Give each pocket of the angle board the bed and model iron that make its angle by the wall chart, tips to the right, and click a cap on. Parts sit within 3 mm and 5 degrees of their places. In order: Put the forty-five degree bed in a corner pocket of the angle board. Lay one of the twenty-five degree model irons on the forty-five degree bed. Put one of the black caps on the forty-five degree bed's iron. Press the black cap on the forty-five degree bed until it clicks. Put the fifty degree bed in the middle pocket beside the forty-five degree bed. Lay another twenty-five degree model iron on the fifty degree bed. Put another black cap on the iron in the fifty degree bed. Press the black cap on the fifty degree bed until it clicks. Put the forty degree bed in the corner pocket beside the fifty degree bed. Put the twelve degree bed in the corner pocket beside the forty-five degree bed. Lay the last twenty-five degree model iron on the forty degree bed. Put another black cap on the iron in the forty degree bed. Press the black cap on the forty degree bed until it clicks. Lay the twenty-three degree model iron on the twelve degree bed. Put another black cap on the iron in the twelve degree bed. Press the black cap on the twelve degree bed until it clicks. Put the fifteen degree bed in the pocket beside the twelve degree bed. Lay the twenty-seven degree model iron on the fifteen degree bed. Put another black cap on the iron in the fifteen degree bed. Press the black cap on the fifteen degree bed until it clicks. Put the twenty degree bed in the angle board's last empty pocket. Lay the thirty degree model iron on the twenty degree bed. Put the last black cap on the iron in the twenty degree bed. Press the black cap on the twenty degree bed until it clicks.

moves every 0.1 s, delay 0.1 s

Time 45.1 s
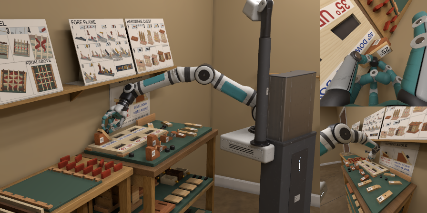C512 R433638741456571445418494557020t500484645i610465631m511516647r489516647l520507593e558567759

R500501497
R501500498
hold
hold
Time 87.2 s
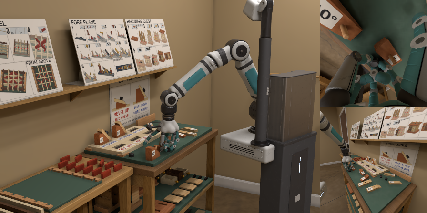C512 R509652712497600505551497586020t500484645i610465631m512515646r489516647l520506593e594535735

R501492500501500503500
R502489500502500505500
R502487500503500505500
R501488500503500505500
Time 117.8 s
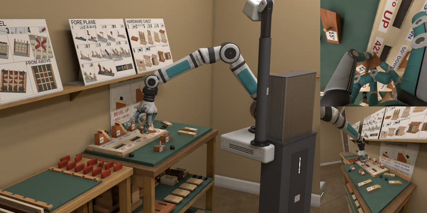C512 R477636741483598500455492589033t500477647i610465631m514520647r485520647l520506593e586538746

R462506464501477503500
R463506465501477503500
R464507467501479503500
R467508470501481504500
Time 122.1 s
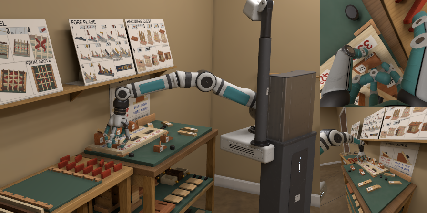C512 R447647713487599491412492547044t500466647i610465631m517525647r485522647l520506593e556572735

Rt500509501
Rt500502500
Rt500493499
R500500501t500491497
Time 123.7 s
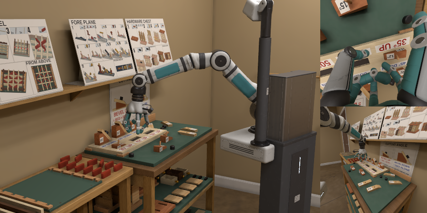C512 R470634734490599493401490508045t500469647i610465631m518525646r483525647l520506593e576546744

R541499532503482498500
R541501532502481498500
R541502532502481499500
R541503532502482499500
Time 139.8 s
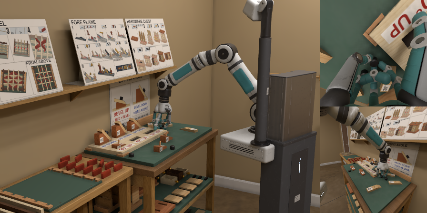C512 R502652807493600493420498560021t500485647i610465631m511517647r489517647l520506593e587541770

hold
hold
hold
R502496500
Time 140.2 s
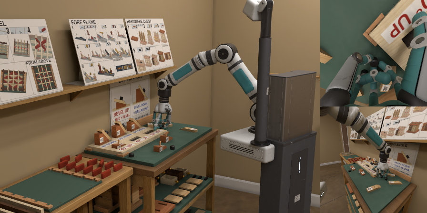C512 R502652807493600493420498560021t500485647i610465631m512516647r488516647l520506593e587541770

R502492500501500501500
R501489500501500502500
R501487500501500502500
R501488500
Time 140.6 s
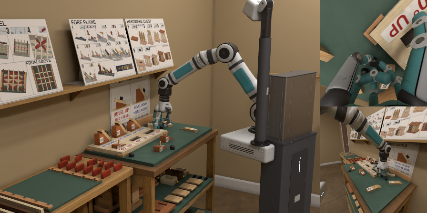C512 R502649807492599494420497560021t500485646i610465631m512516647r488516647l520506593e589540769

R501490500501500501500
R501493500
R502496500500500501500
hold
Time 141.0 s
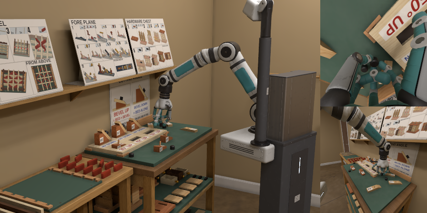C512 R502646807490599495420495560021t500485646i610465631m512516647r488516647l520506593e590539768

hold
R495497499497500502500
R489495498494500504500
R484493498491500507500
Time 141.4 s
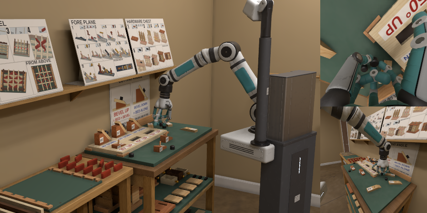C512 R501645807489599494420495560021t500485646i610465631m512516647r488516647l520506593e590539769

R480492496488499509500
R475493496485499512500
R470496496483499514500
R464495498480499514500
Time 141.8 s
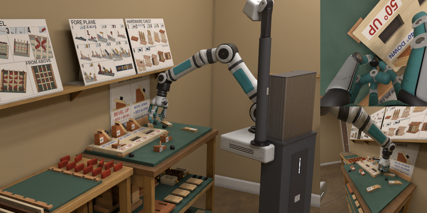C512 R492642805477595477420495560021t500485646i609465631m512516647r488516647l520506593e588542773

R460493500478499514500
R463491502481499511500
R471490503485499507500
R481491502489499505500
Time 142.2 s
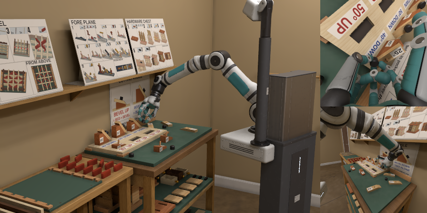C512 R475640804462579452420499560021t500485646i609465631m512516647r488516647l520506593e579553782

R488495502493499504500
R493497501496499502500
R496498500498500501500
R499499499499500501500
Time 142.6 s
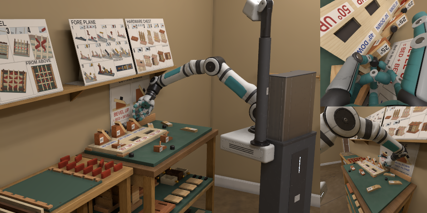C512 R468637804460571442419502559021t500485646i609465631m512516647r488516647l520506593e574560786

hold
hold
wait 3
R501499499
R500500498500500499500
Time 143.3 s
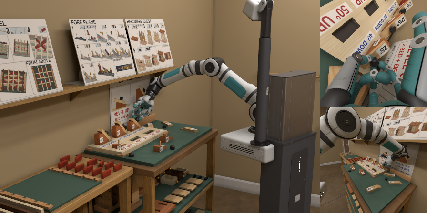C512 R468637804459570441419502559021t500485646i609465631m512516647r488516647l520506593e574561787

R500501497
R500502497
R500503497
R500503497
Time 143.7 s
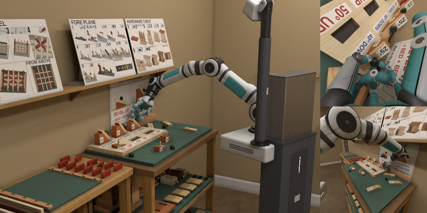C512 R467638803460571441419503559020t500485646i609465631m512516647r488516647l520506593e573561786

R500502498
hold
hold
hold
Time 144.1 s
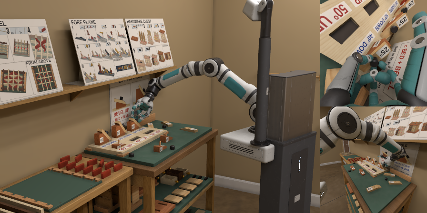C512 R467639802460571441419503559021t500485646i609465631m512516647r488516647l520506593e573561786

Rt500491498m502503500r496506500
Rm503504500
Rt500491498m504506500r496506499
Rt500488499m502503500r498503500
Rt500484501m500501500r500499500
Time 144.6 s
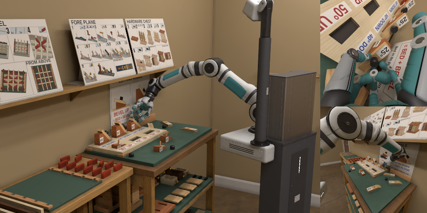C512 R467639802460571441419503559032t500477644i609465631m514519647r485521647l520506593e573561786

Rt500487502m499499500
Rr501498500
hold
Rt500499501
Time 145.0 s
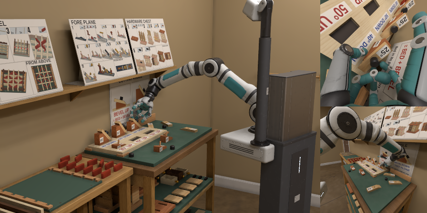C512 R467639802460571441419503559042t500461647i609465631m514520647r485520646l520506593e573561786

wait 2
R503495503
R505491505
R507489507
R508491506501500499500
R513497503502499497500
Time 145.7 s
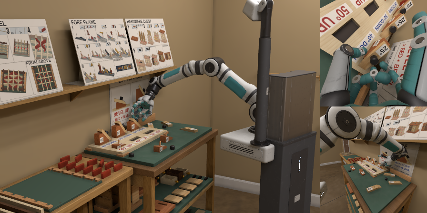C512 R468637804460571441419503559042t500461647i609465631m514520647r485520646l520506593e574560787

R517503499502499496500
R512506497502499497500
R504506496
R498506494
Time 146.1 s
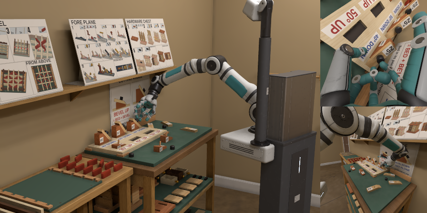C512 R473638804464574443419505558042t500461647i609465631m514520647r485520646l520506593e576558786

R498507494
Rm501501501
R500506495m503504503
Rm502505503
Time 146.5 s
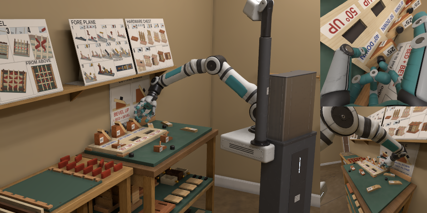C512 R472639804463574444419504558041t500461647i609465631m514518645r485520646l520506593e575558786

Rm501505503
R501504496m500505503
R502501499
R504496502m499505503
R505493504m499504503
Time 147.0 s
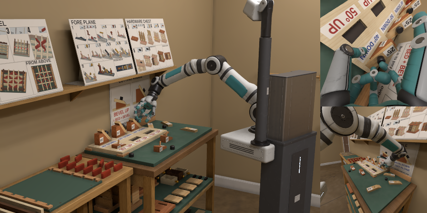C512 R473639804463574444419504558042t500461647i609465631m514519646r485520646l520506593e576558785

R506491505
R510494503503497501500m501498500
R516499499507493503500m501497498
R524504495511488505500
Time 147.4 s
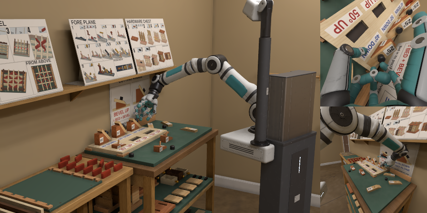C512 R475637805465575444418503557044t500461647i609465631m513523648r485520646l520506593e577557785

R531506494514484506500
R537507493517481506500
R539507492518479505500
R540505492518477504500
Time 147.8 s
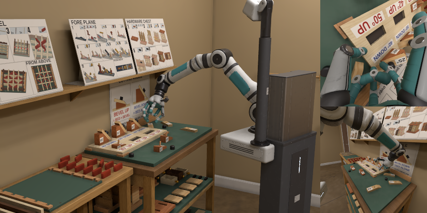C512 R487640803469582452408486536042t500461647i609465631m514520646r485520646l520506593e584547780

R540503494518477504500
R540500496517476503500
R540498497516476501500
R540498498516475500500
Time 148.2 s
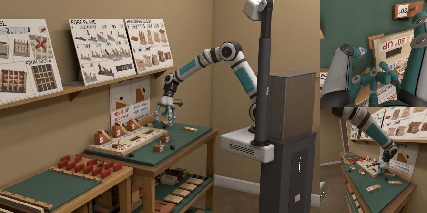C512 R504642801477591466403475498042t500461647i609465631m514520646r485520646l520506593e594538773

R540498500515475499500
R540499503514475498500
R539501506514475497500
R537505506512475496500
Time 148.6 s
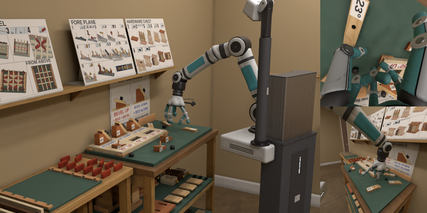C512 R521642802487597480411480458042t500461647i609465631m514520646r485520646l520506593e604532766

R534507505511477496500
R528508503509481497500
R521508501506485498500
R514507501504490498500
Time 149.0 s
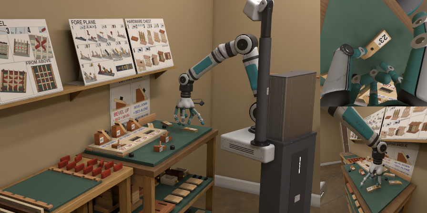C512 R535645804496600493430492429042t500461647i609465631m514520646r485520646l520506593e611529761

R510505501503494498500
R506503500502496499500
R504502500
hold
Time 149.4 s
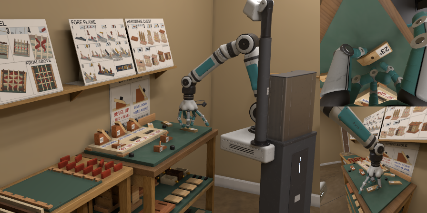C512 R539647805498600498439497421042t500461647i609465631m514520646r485520646l520506593e612528760

R502500500
hold
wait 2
R500504499
R499509498500501500500
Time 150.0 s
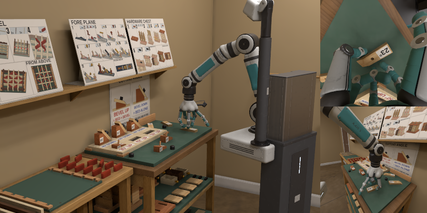C512 R540648805498600498439497421042t500461647i609465631m514520646r485520646l520506593e612528760

R501509499
R502506501
R503502502
R502500501
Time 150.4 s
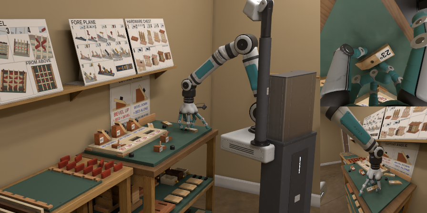C512 R540652805499600498438497421042t500461647i609465631m514520646r485520646l520506593e610529762

hold
hold
Rt500512501
hold
Rt500513500
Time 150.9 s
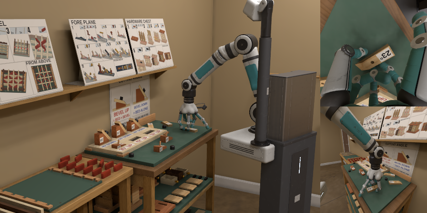C512 R540652805499600498438497421039t500466647i609465631m514520646r485520646l520506593e610529762

Rt500510499
Rt500507499
Rt500506499
Rt500508498m500499500
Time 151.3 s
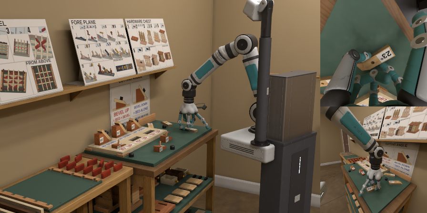C512 R540652805499600498438497421033t500477648i609465631m514521647r486520647l520506593e610529762

Rt500510497m501498500
Rt500511496m501496500r500497500
Rt500511495m501495500r500495499
Rt500510494m500492499r500493499
Rt500509494m500490498r501491498
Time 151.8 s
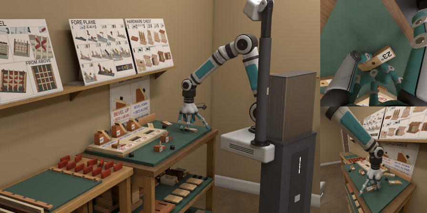C512 R540652805499600498438497421032t500480647i609465631m515522648r486522648l520506593e610529762

hold
R501497500
R501493500
R501489500
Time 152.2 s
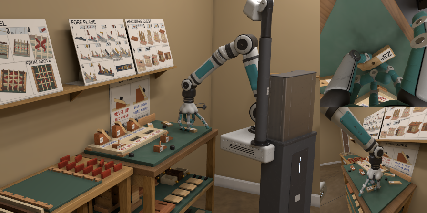C512 R540651805499600498438497421032t500480646i609465631m515521648r486521648l520506593e610529762

R501487500
R502488500
R502491500
R501494500
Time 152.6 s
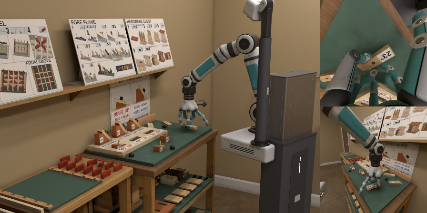C512 R540647805498600498438497421031t500479646i609465631m515520648r486521648l520506593e613528760

R501496500
hold
hold
hold
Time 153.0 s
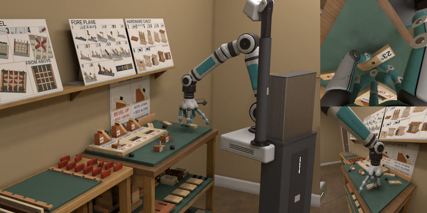C512 R540645805499600498438497421031t500479646i609465631m515520648r486521648l520506593e613528760

R496497495500502500500
R490495490500505500500
R482492482499509501500
R475490475498512502500
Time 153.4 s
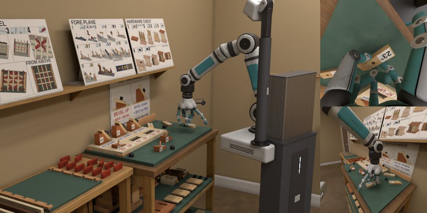C512 R537644802499600498434497425031t500479646i609465631m515520648r486521648l520506593e613528759

R469488469498515502500
R465488466498517502500
R463489464497518502500
R463489463497518502500
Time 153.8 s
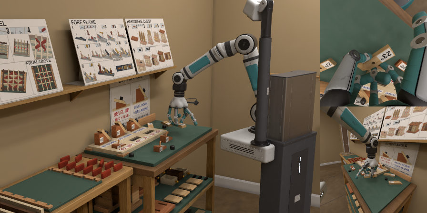C512 R522640788495600496419494442031t500479646i609465631m515520648r486521648l520506593e609529757

R463489463497518502500
R463491463497517502500
R462492463496517502500
R462493463496518501500
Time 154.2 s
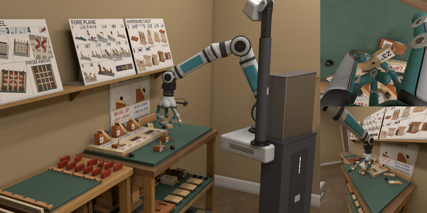C512 R506636772492600494407491465031t500479646i609465631m515520648r486521648l520506593e602531755

R462494463496518501500
R462495463496517502500
R462497463496517502500
R462498463496518502500
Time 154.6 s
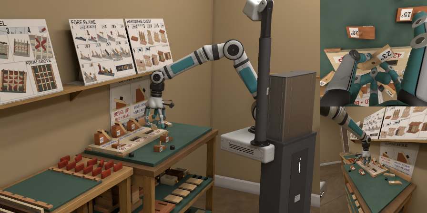C512 R489634756489599491401488491031t500479646i609465631m515520648r486521648l520506593e592535752

R462499463496518501500
R462500462495518501500
R462501462495518501500
R463502463495518501500
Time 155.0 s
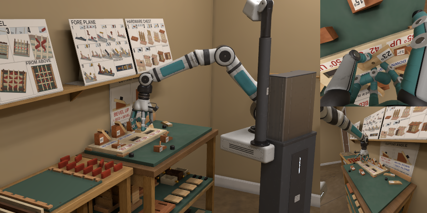C512 R472634740486598489402488519031t500480646i609465631m515520648r486521648l520506593e580542748

R464502465496517501500
R467503468496515501500
R473503474496512502500
R480503480497509502500
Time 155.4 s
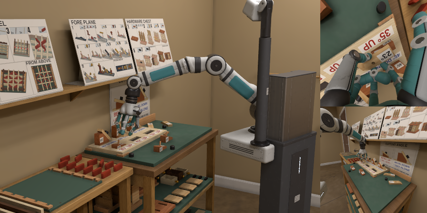C512 R457636725483598487410490542031t500480646i609465631m515520648r486521648l520506593e569553742

R487501486498507501500
R492501491499504500500
R496500496499502501500
R498500498499501501500
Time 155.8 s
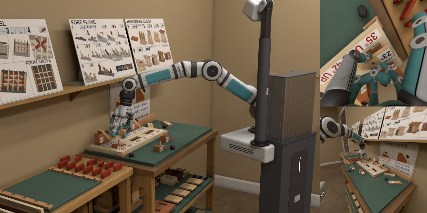C512 R451637719481597486414491550031t500480646i609465631m515520648r486521648l520506593e563559739

R500499499
hold
hold
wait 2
R501499500500501501500
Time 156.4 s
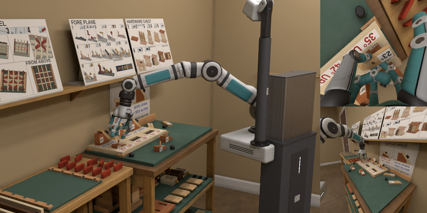C512 R450637719481597486414490550031t500480646i609465631m515520648r486521648l520506593e563559739

R500500501501501501500
hold
R501501499
R501502499
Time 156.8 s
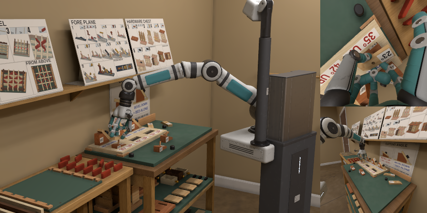C512 R450638719480597487415489551031t500480646i609465631m515520648r486521648l520506593e563559739

R501503499
R501502499
R501502499
hold
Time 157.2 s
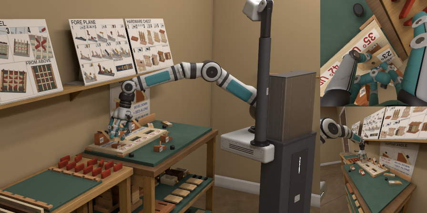C512 R450639719480597487415489551031t500480646i609465631m515520648r486521648l520506593e563560739

hold
hold
R501502499
R501506498
R501509498
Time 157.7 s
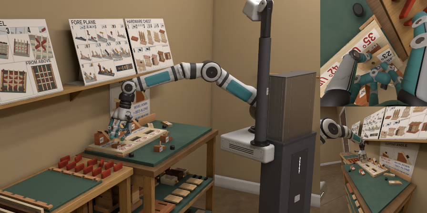C512 R450640719480597487415489551031t500480646i609465631m515520648r486521648l520506593e562560739

R501507499
R501505499
R501503499
hold
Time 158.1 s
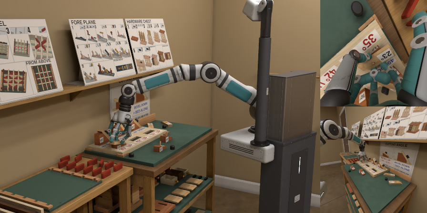C512 R449644718480597487415489551031t500480646i609465631m515520648r486521648l520506593e562561738

hold
Rt500492500m505507500r495507500
Rt500488499m504506499r496506499
Rt500489498
Rt500492500m505507500r495507500
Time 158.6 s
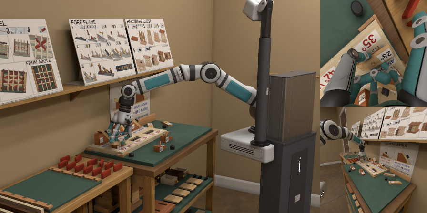C512 R449644718480597487415489551040t500474646i609465631m518524648r484524648l520506593e561562738

Rt500500501m503504500r496505500
Rt500503502r497503500
Rt500504501
Rm500501499
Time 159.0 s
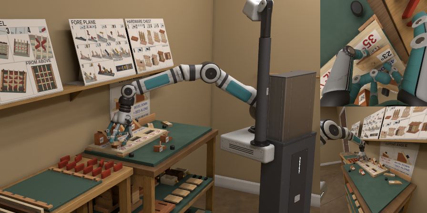C512 R449644718480597487415489551053t500469646i609465631m521529648r479530647l520506593e561562738

hold
hold
R502494501
R503489501
R504488500501497501500
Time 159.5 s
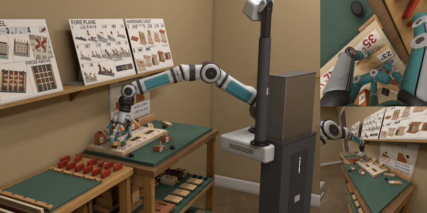C512 R449644718480597487415489551052t500471646i609465631m521530647r479530647l520506593e562561738

R505491498502492501500
R505492494504486501500
R506493491506481502500
R508493488508476502500
